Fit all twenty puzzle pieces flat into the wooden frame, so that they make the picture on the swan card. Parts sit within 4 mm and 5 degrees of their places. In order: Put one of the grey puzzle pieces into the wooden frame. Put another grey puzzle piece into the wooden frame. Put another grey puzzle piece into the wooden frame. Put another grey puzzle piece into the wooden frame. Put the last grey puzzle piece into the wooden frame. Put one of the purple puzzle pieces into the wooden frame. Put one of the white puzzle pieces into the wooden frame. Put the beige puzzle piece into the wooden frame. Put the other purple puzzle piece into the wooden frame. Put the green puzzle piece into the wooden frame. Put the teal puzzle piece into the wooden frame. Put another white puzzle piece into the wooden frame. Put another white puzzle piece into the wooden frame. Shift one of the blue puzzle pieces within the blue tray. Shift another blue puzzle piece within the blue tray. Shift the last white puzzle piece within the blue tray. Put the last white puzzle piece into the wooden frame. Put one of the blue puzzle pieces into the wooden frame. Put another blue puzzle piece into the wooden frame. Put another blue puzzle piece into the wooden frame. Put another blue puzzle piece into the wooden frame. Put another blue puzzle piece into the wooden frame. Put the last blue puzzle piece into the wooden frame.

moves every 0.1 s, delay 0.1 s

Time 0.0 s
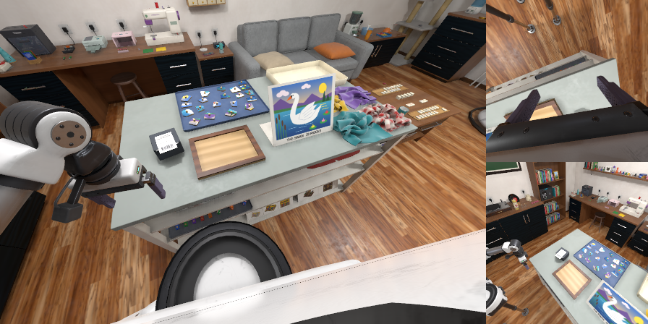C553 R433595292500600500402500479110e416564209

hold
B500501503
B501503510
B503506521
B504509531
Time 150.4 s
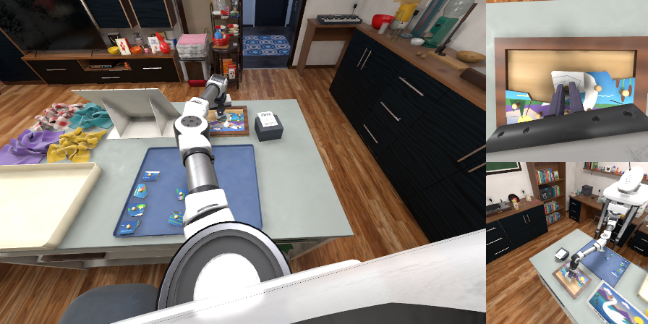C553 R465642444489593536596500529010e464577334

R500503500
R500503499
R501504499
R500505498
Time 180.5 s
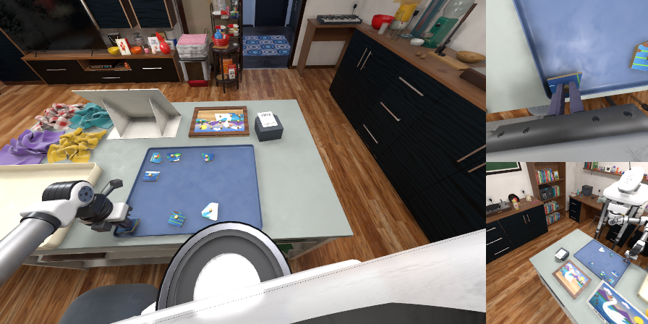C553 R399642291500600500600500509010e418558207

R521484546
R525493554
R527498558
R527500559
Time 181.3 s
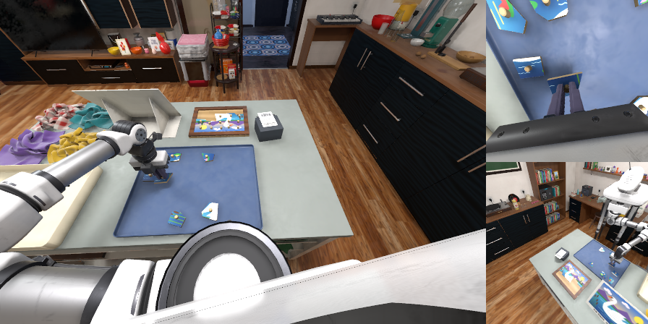C553 R420636338500600499600500509010e407556249

R527501558
R526503556
R522510548
R517516538
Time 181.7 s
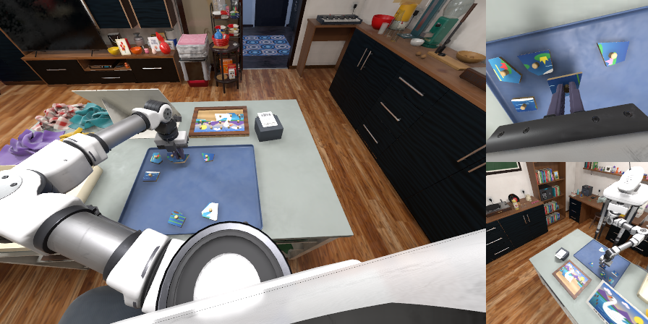C553 R433638365500600499600500509010e412561280

R510518523
R504517509
R500511501
hold
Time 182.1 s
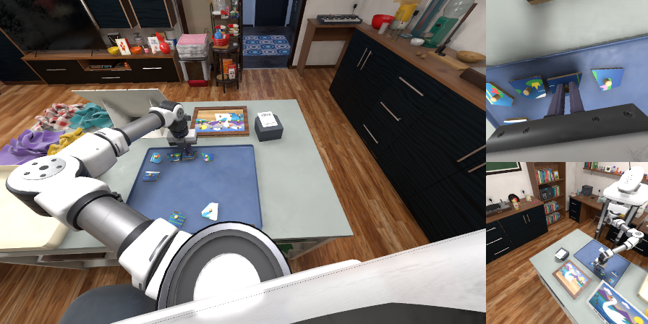C553 R436645371500600500600500509010e414565287

hold
hold
R500501500
R500503500
R500504500
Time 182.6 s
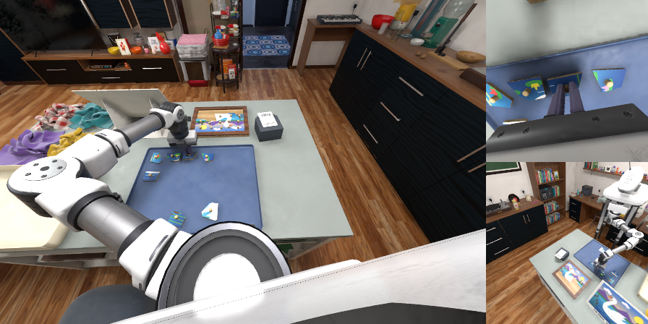C553 R436646371500600500600500509010e414565287

R500504500
R500504500
R500504500
R500503500
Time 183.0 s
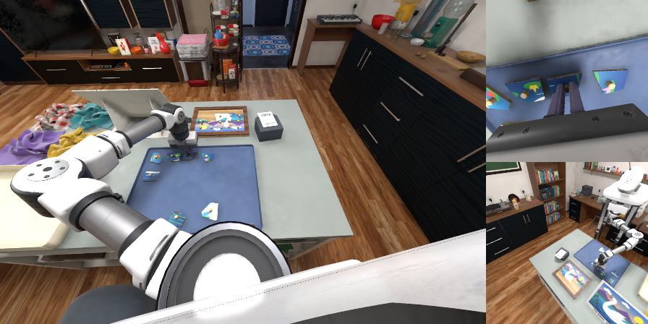C553 R436648371500600500600500509010e414566287

hold
R500500500
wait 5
R500500500500500500514
R500500500500500500509
hold
hold
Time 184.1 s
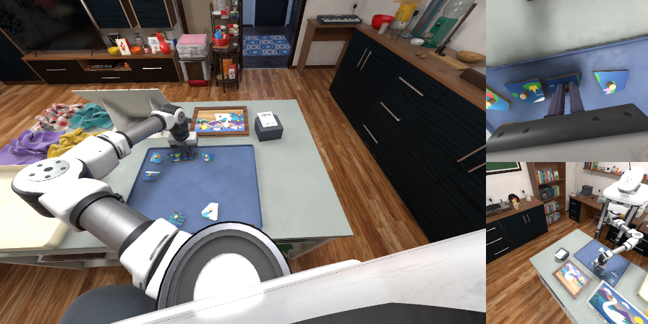C553 R436648371500600500600500509017e414566287

R500498500
R500490499
R500481494
R500476481500501500500
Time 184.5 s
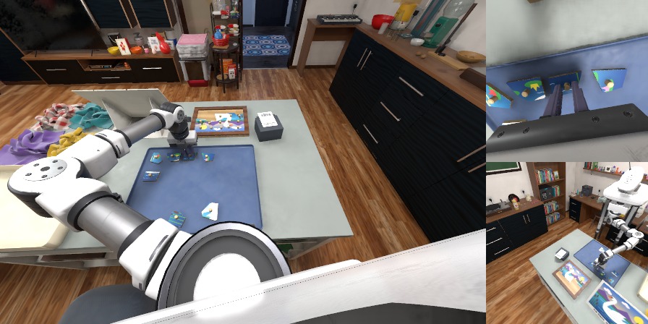C553 R436643370500600500600500509019e414564286

R500477466500502500504
R501485452500502500500
R501493444500502500503
R501498440500503499500
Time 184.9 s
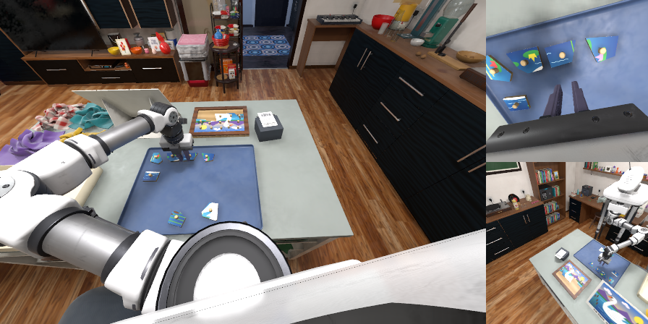C553 R436637354499600500600500507019e411558274

R502499439500503499504
R502500439500503500500
R501500440499503500500
R501501440499502499500
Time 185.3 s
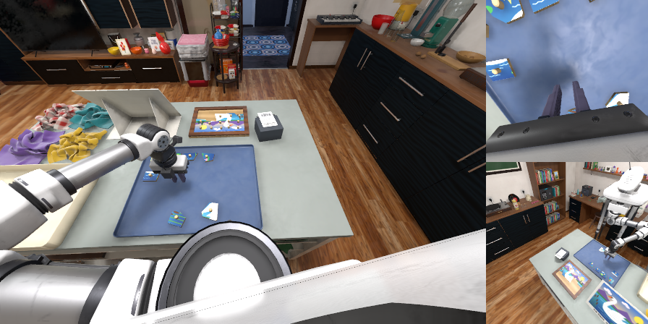C553 R437636325500600501600500502023e408552243

R502501443499502499500
R502503450500502500500e512498449
R501505460e512501459
R500507473
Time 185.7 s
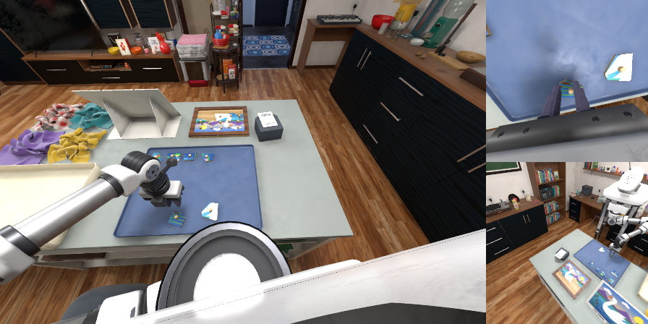C553 R438638303500600501600500499023e413551221

R500507484499500500504
hold
R500501499
hold
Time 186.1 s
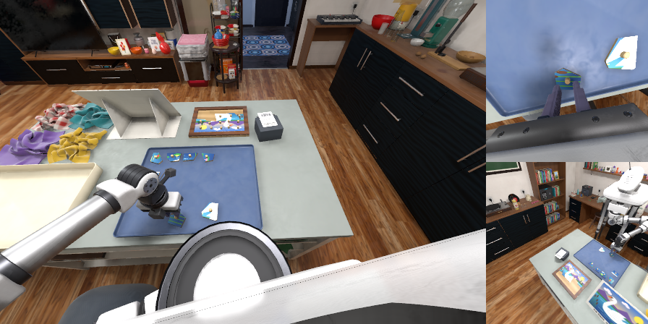C553 R438639299500600501600500499027e415551217

R500500500500500499497
hold
R500500500500500500500
hold
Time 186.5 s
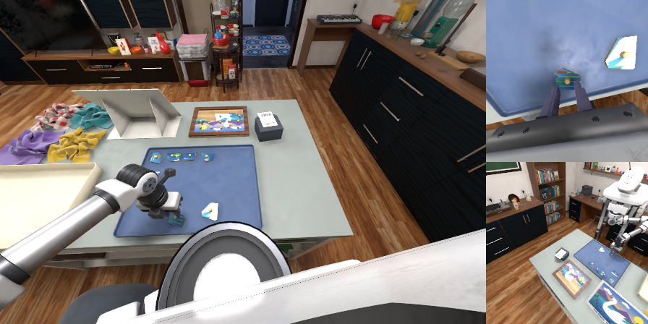C553 R438639299501600501600499499024e415551217

hold
R500506500
R501511500
R501515500
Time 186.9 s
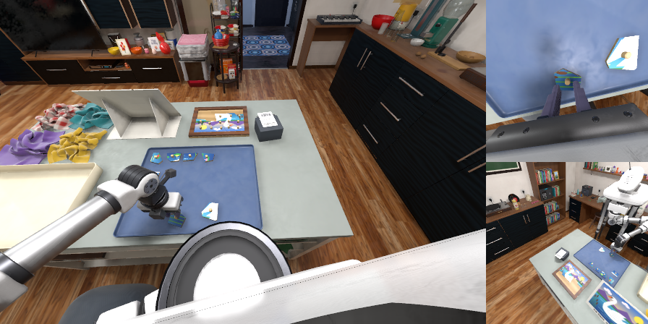C553 R438642299500600500600500499024e414552217

R500516500
R500513500
R500509500500500500476
R500505500
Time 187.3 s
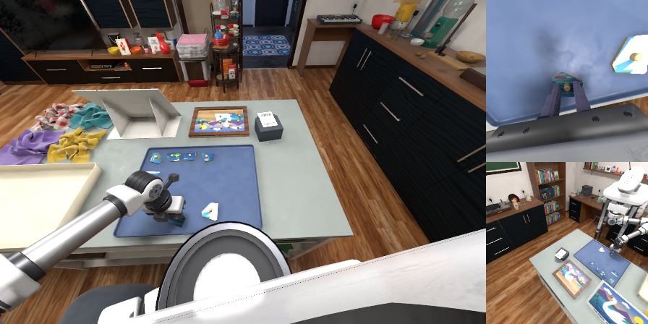C553 R438647299500600500600500499024e413555219

hold
hold
hold
hold
R500498500
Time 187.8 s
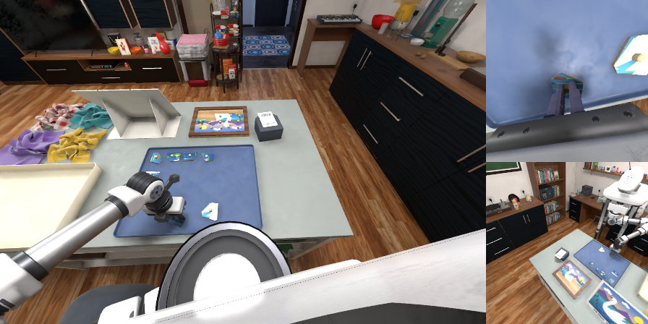C553 R438648299500600500600500499010e413556219

R500491500
R501483502
R507477514
R514476528
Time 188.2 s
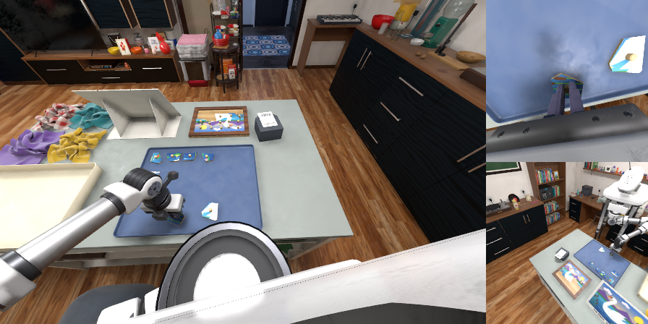C553 R439641301500600501600500499010e413552221

R520483541
R524492550
R527498554
R527500554
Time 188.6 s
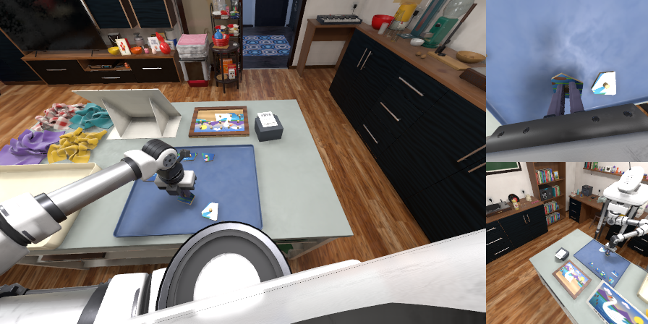C553 R449636322500600500600500499010e409552246

R527500554
R527500554
R527500554
R527500554
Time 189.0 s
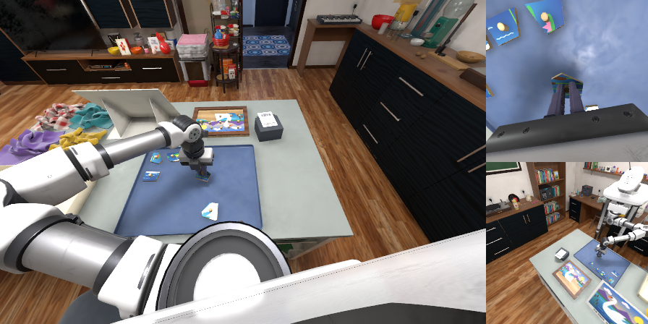C553 R461636345500600500600500499010e411554274

R526502554
R525504552501501500500
R521510544
R516517533
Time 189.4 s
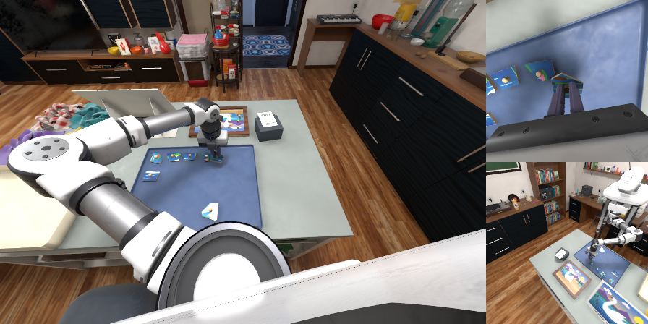C553 R472639367500600500600500498010e421559297

R508519519
R502516508
R500509502
R500503500
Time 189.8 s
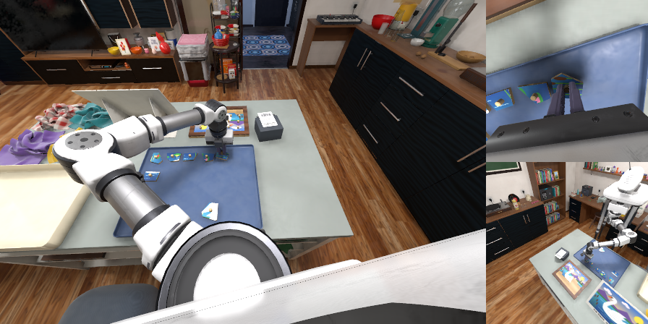C553 R474645373500600500600500498010e424563302

hold
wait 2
R500502500
R500504500
R500505500
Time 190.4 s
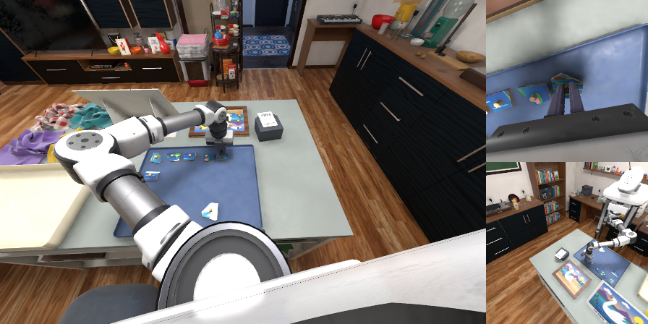C553 R474646373500600501600500498010e424563302

R500504500
R500504500
R499504500
hold
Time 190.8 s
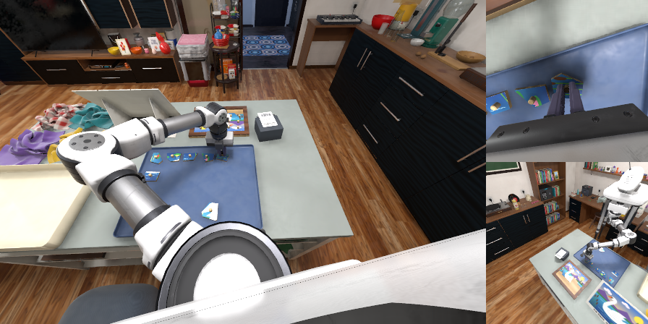C553 R474648373500600501600500498010e424564302

R500500500
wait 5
R500500500500500500515
R500500499500500500509
hold
R500500500
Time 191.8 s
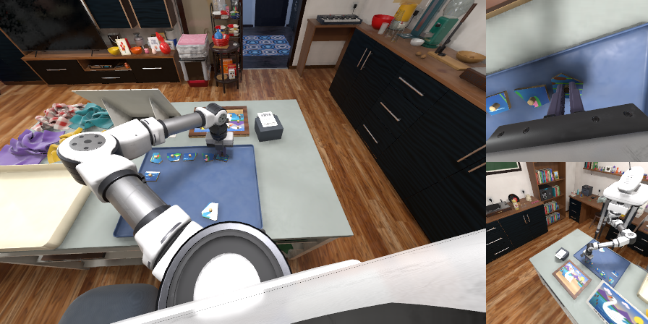C553 R474648373500600501600500498010e424564302

hold
hold
hold
R500494499
R500485498
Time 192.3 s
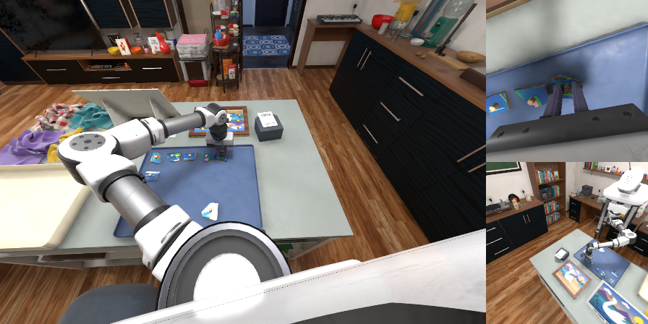C553 R474648373500600500600500498019e423564302

R498477487499501500500
R497474470497502500505
R495480452495503500500
R494490441493505501503
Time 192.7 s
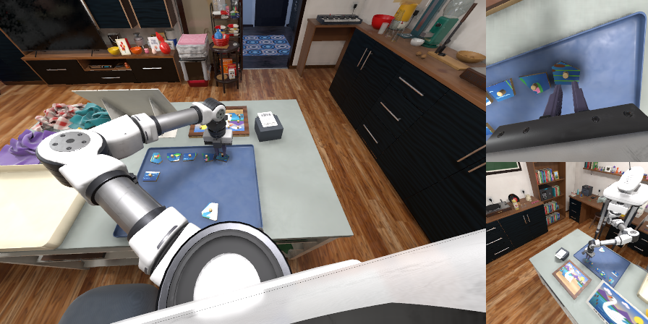C553 R473638363500600498600500496019e419557294

R494497436492507501500
R494499434491507501500
R493500434491507501500
R493501434491507501503
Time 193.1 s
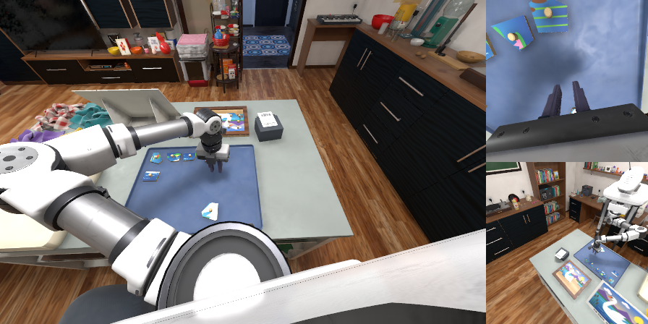C553 R471636339498599488599500488022e415553282

R494501439492505501500
R495502446494504501500
R496504459496503501500e495499475
R498507473
